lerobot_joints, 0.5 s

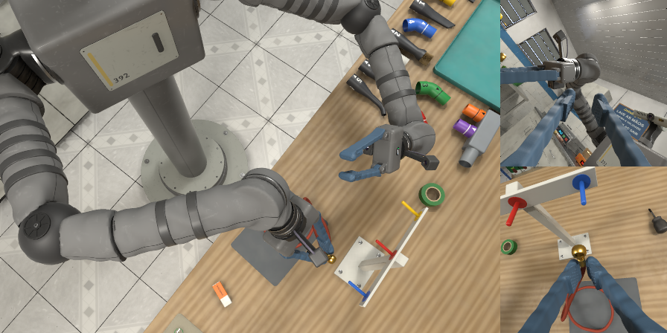R joints 98 7 -89 80 -130 79 -143, 650 131 231, 49 31 -82, 36 -92 -13, 9. L joints 47 57 -55 79 -17 96 -87, 537 257 305, -1 -86 51, -70 37 61, 26. Camera 635 -16 1025, -26 14 -96, 51 86 -2
{"right_j1.pos": 97.6, "right_j2.pos": 7.0, "right_j3.pos": -89.4, "right_j4.pos": 80.3, "right_j5.pos": -129.8, "right_j6.pos": 79.0, "right_j7.pos": -143.1, "right_grip.pos": 7, "left_j1.pos": 47.1, "left_j2.pos": 57.0, "left_j3.pos": -54.9, "left_j4.pos": 79.0, "left_j5.pos": -17.2, "left_j6.pos": 95.9, "left_j7.pos": -87.4, "left_grip.pos": 21}

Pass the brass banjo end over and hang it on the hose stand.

{"right_j1.pos": 98.5, "right_j2.pos": 5.5, "right_j3.pos": -90.2, "right_j4.pos": 77.4, "right_j5.pos": -129.6, "right_j6.pos": 79.9, "right_j7.pos": -144.0, "right_grip.pos": 6, "left_j1.pos": 47.0, "left_j2.pos": 57.0, "left_j3.pos": -54.9, "left_j4.pos": 79.0, "left_j5.pos": -17.2, "left_j6.pos": 95.9, "left_j7.pos": -87.4, "left_grip.pos": 21}
